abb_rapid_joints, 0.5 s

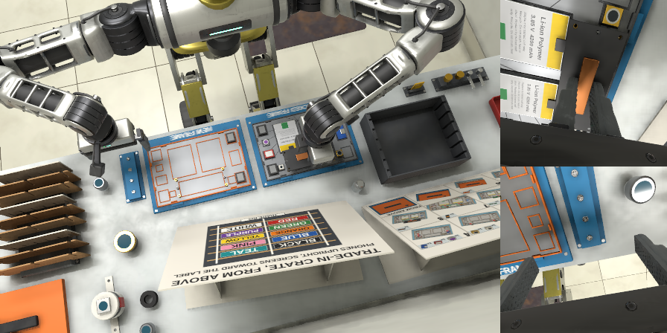R joints 108 84 -89 136 -75 102 -127, 282 -305 81, 0 0 -100, -1 -100 0, 110. L joints 114 39 -113 116 -76 76 -19, 385 138 31, 0 0 -100, 100 -1 0, 15. Torso joints 230. Base. Camera 668 -67 989, -29 5 -96, 25 97 -2
T_ROB_R: MoveAbsJ [108.0,84.4,-89.4,135.6,-75.3,101.6,-126.8], vmax, fine, tool0;
T_ROB_R: g_MoveTo 110.0;
T_ROB_L: MoveAbsJ [114.2,39.4,-112.7,115.7,-76.1,76.1,-19.5], vmax, fine, tool0;
T_ROB_L: g_MoveTo 15.1;
Set_torso [229.7];
Set_base [0.0,0.0,0.0];

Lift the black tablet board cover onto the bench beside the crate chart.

T_ROB_L: MoveAbsJ [112.0,35.7,-111.1,103.1,-74.4,78.5,-27.8], vmax, fine, tool0;
T_ROB_L: g_MoveTo 10.2;
Set_base [-0.1,0.0,0.0];
